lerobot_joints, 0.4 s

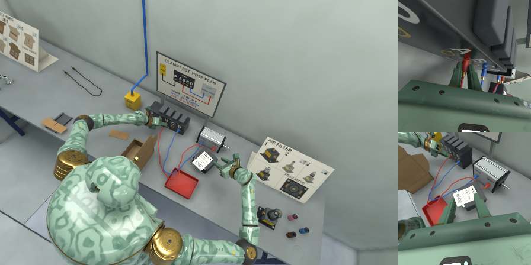R joints 76 61 -67 97 -85 64 -60, 539 -214 1100, 30 72 -62, 93 -37 2, 42. L joints 61 49 -75 82 78 -27 -118, 629 241 916, 66 -44 -61, 12 -74 66, 14. Torso joints 368. Base. Camera 2 -248 2064, 53 19 -83, 56 -81 17
{"right_j1.pos": 75.7, "right_j2.pos": 60.7, "right_j3.pos": -66.6, "right_j4.pos": 97.5, "right_j5.pos": -84.9, "right_j6.pos": 64.4, "right_j7.pos": -60.5, "right_grip.pos": 38, "left_j1.pos": 61.3, "left_j2.pos": 48.9, "left_j3.pos": -75.4, "left_j4.pos": 82.0, "left_j5.pos": 77.9, "left_j6.pos": -27.0, "left_j7.pos": -118.3, "left_grip.pos": 12, "t1.pos": 367.7, "forward.pos": 0.0, "left.pos": 0.0, "turn_left.pos": 0.0}

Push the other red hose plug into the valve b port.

{"right_j1.pos": 75.7, "right_j2.pos": 60.5, "right_j3.pos": -66.6, "right_j4.pos": 97.2, "right_j5.pos": -84.9, "right_j6.pos": 64.5, "right_j7.pos": -60.6, "right_grip.pos": 38, "left_j1.pos": 61.1, "left_j2.pos": 48.6, "left_j3.pos": -75.1, "left_j4.pos": 81.4, "left_j5.pos": 76.5, "left_j6.pos": -26.4, "left_j7.pos": -117.6, "left_grip.pos": 0, "t1.pos": 367.7, "forward.pos": -0.1, "left.pos": 0.0, "turn_left.pos": 0.0}
